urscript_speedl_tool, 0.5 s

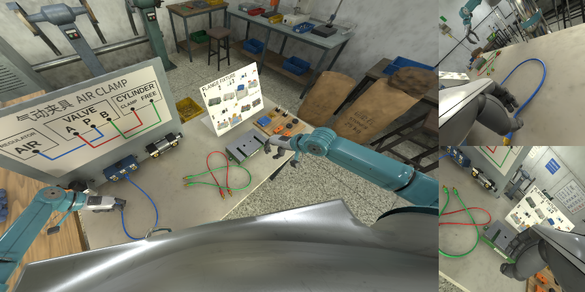R 231 553 335, 0 100 0, -58 0 81, 20, tips 15 29 124, 24 64 126, 6 64 125. L -452 686 133, -3 100 -1, -96 -3 -27, 20, tips 15 -29 124, 24 -64 125, 7 -64 125. Base. Camera 715, 0 83 56, 100 0 0

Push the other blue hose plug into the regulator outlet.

speedl(in_tool([0.000, 0.000, 0.000, 0.00, 0.00, 0.00]), a=5) # right
rq_move(201) # right
set_thumb([0.000, 0.000, 0.000]) # right
set_index([0.000, 0.000, 0.000]) # right
set_middle([0.000, 0.000, 0.000]) # right
speedl(in_tool([0.000, 0.003, -0.099, 0.00, 0.00, 0.00]), a=5) # left
rq_move(201) # left
set_thumb([0.000, 0.000, 0.000]) # left
set_index([0.000, 0.000, 0.000]) # left
set_middle([0.000, 0.000, 0.000]) # left
set_base([0.000, 0.000, 0.000])
